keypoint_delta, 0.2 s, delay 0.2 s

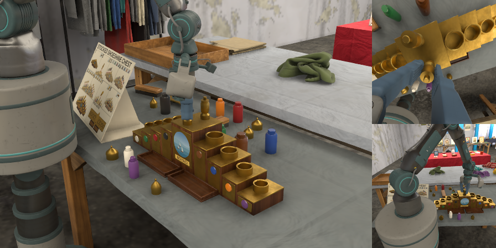R -10 436 1128, 0 100 1, -1 1 -100, 25. Base. Camera 1340, -1 38 92, 100 3 0

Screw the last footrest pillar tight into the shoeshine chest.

R500503500500499511500499488
